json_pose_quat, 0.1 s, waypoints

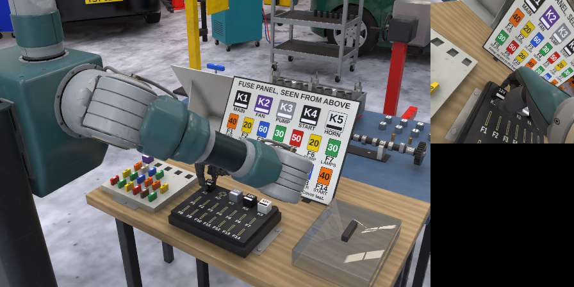R 477 -9 918, 0 0 -100, 100 0 0, 15, tips 14 26 124, 15 67 126, 7 45 62, -10 43 56, -22 42 51. Base. Camera -364 -674 1610, 70 53 -47, 59 -81 -4
{"arm": {"position": [0.477, -0.009, 0.918], "rotation": [0.000, -0.707, -0.708, 0.001], "gripper": 0.015, "thumb": [0.014, 0.026, 0.124], "index": [0.015, 0.067, 0.126], "middle": [0.007, 0.045, 0.062], "ring": [-0.010, 0.043, 0.056], "little": [-0.022, 0.042, 0.051]}, "base": [0.000, 0.000, 0.000]}

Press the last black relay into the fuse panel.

{"arm": {"position": [0.480, 0.016, 0.944], "rotation": [0.003, -0.707, -0.708, -0.003], "gripper": 0.025, "thumb": [0.015, 0.019, 0.124], "index": [0.016, 0.074, 0.126], "middle": [0.007, 0.043, 0.068], "ring": [-0.010, 0.042, 0.059], "little": [-0.021, 0.041, 0.054]}, "base": [0.000, 0.000, -0.001]}
